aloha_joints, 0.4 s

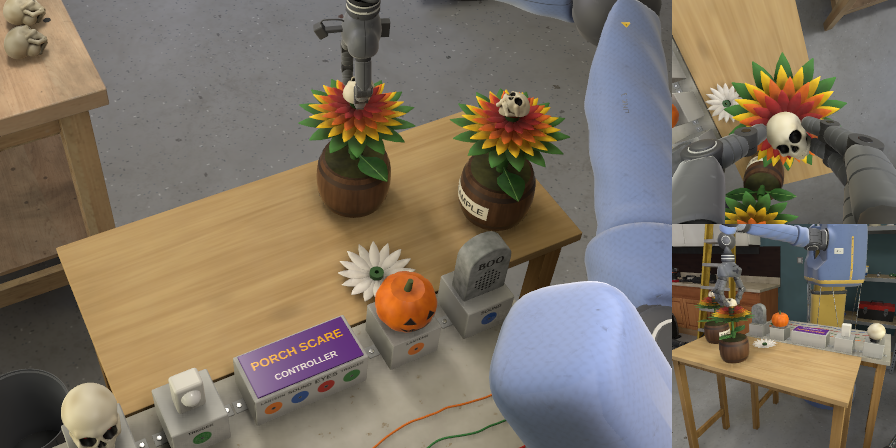R joints 113 67 -119 70 -85 10 145, 739 -798 300, 1 0 -100, 60 -80 0, 48, tips 0 -32 176, 15 32 178, -15 44 178. Torso joints 827. Base. Camera 99 415 1499, 32 -57 -76, -86 -51 2
[1.969, 1.173, -2.082, 1.228, -1.478, 0.183, 2.530, 0.31, 0.000, -0.032, 0.176, 0.015, 0.032, 0.178, -0.015, 0.044, 0.178, 0.827, 0.000, 0.000, 0.000]

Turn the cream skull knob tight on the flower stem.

[1.969, 1.174, -2.083, 1.229, -1.477, 0.182, 2.523, 0.37, 0.000, -0.037, 0.177, 0.015, 0.036, 0.178, -0.015, 0.048, 0.178, 0.827, 0.000, 0.000, 0.000]
